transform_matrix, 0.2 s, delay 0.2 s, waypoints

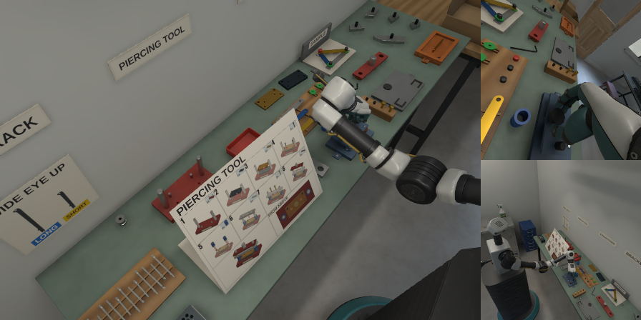R 557 -401 76, 0 0 -100, -38 -93 0, 28, tips 15 26 124, 24 69 126, 6 68 125, -10 40 66, -21 39 60. Base. Camera 397 401 917, 35 -46 -82, -82 -58 -2
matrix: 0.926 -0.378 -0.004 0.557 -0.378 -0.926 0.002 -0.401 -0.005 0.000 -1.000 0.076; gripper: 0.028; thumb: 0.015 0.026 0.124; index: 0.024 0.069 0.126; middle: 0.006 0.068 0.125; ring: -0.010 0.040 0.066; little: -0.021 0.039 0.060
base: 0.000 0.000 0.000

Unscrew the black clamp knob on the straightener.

matrix: 0.927 -0.376 -0.004 0.557 -0.376 -0.927 0.004 -0.399 -0.005 -0.002 -1.000 0.073; gripper: 0.009; thumb: 0.019 0.063 0.108; index: 0.021 0.050 0.119; middle: 0.005 0.051 0.117; ring: -0.010 0.040 0.064; little: -0.020 0.039 0.056
